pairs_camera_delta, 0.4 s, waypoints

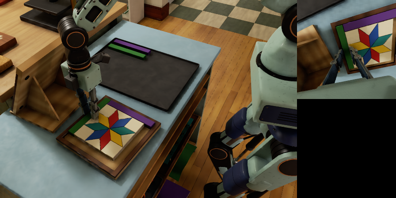R -189 35 878, 0 71 70, 83 39 -40, 28. Base. Camera 689, 0 -72 -70

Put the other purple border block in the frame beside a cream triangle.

position x=+3 y=-18 z=-8 rotation rx=+0.0 ry=+1.3 rz=+1.2
